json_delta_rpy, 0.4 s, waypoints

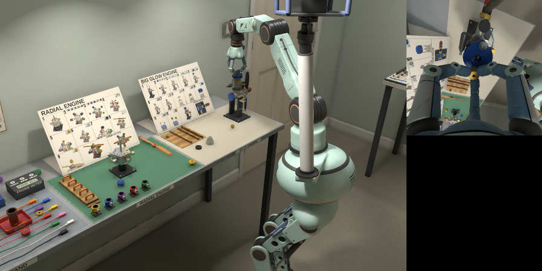R 458 -373 1068, 1 -1 -100, -86 51 -1, 14, tips 0 -15 132, 12 7 133, -13 9 133. Base. Camera -357 1651 1871, 39 -79 -48, -89 -45 2

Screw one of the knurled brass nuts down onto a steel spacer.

{"arm": {"rotation": {"roll": 0.1, "pitch": 0.0, "yaw": 7.6}, "grip": 0.15, "thumb": {"thumb_x": 0.0, "thumb_y": -4.7, "thumb_z": 0.3}, "index": {"index_x": 3.8, "index_y": 2.5, "index_z": 0.2}, "middle": {"middle_x": -3.2, "middle_y": 2.0, "middle_z": 0.3}}, "base": {"forward": 0.1, "left": 0.2, "turn_left": 0.0}}
